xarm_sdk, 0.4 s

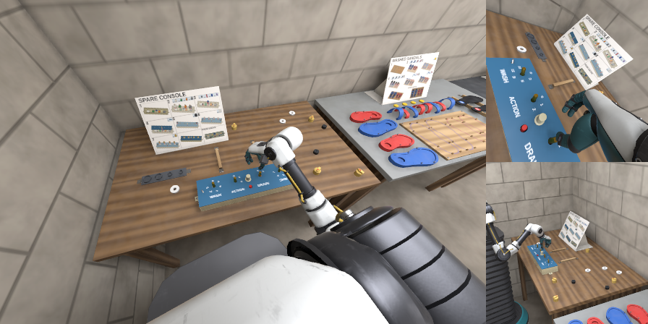R 423 -264 136, -3 4 -100, 91 40 -1, 39, tips 15 20 124, 24 74 126, 6 74 125, -10 41 65, -22 39 59. Base. Head -25 52. Camera 60 -35 704, 55 -26 -79, -42 -91 0
arm.set_servo_cartesian([423.1, -263.9, 136.3, -179.5, -2.9, 113.8])
arm.set_gripper_position(341)
arm.move_thumb(14.9, 20.3, 124.2)
arm.move_index(24.1, 74.0, 125.6)
arm.move_middle(6.2, 73.6, 125.5)
arm.move_ring(-10.0, 41.2, 64.7)
arm.move_little(-21.8, 39.5, 58.5)
base.move(0.0, 0.0, 0.0)
head.move(-25.1, 52.1)

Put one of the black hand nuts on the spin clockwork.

arm.set_servo_cartesian([451.4, -359.0, 136.9, -179.8, -1.9, 108.8])
arm.move_thumb(15.0, 20.2, 124.3)
arm.move_index(24.1, 74.1, 125.6)
arm.move_middle(6.1, 73.5, 125.4)
arm.move_ring(-10.0, 40.2, 65.6)
arm.move_little(-20.8, 39.5, 59.3)
base.move(0.0, -0.2, 0.0)
head.move(-25.0, 52.0)
